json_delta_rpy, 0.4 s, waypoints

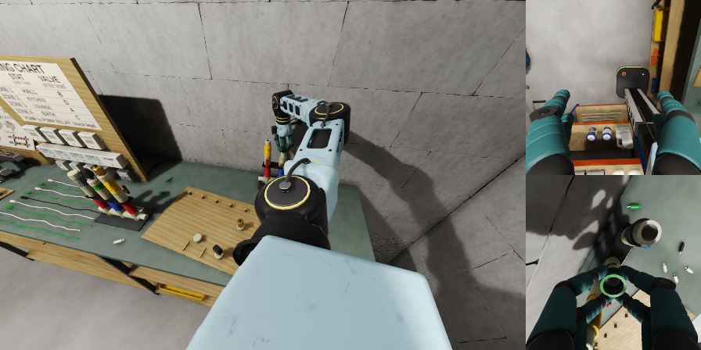R 164 -773 248, -8 -4 -100, -58 81 1, 11, tips 19 -13 130, 19 14 130, -19 7 129, -19 -6 129. L 291 258 446, 0 0 -100, 0 -100 0, 112, tips 19 66 131, 19 -66 131, -19 -66 131, -19 66 131. Base. Head -74 43. Camera 74 -82 715, 20 -71 -68, -96 -27 0

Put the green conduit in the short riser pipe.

{"right": {"position": {"x": 0.1, "y": 0.3, "z": -29.5}, "grip": 0.00, "thumb": {"thumb_x": -1.9, "thumb_y": 10.0, "thumb_z": -4.6}, "index": {"index_x": 2.0, "index_y": -17.0, "index_z": -8.4}, "middle": {"middle_x": 2.0, "middle_y": -2.2, "middle_z": -0.4}, "ring": {"ring_x": 2.0, "ring_y": 2.9, "ring_z": -1.2}}, "left": {"position": {"x": 0.1, "y": 0.1, "z": 0.0}}, "base": {"forward": 0.1, "left": 0.0, "turn_left": 0.0}, "head": {"pan": 0.2, "tilt": 0.0}}
